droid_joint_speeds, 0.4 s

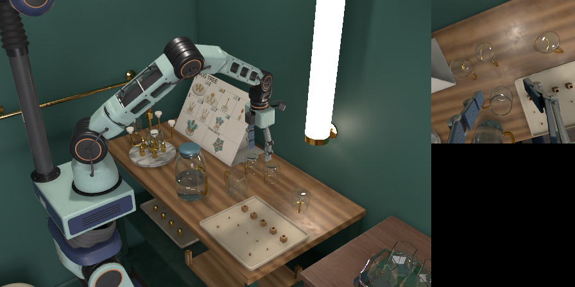R joints 29 47 33 82 -26 56 13, 612 -78 987, 5 3 -100, -7 -100 -3, 86. Torso joints 425. Base. Camera -392 -1197 1894, 51 70 -51, 80 -59 -2

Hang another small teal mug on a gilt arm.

[0.24, 0.45, -0.02, -0.57, -0.13, 0.01, -0.57, 0.38, -0.001, 0.000, 0.000, 0.000]
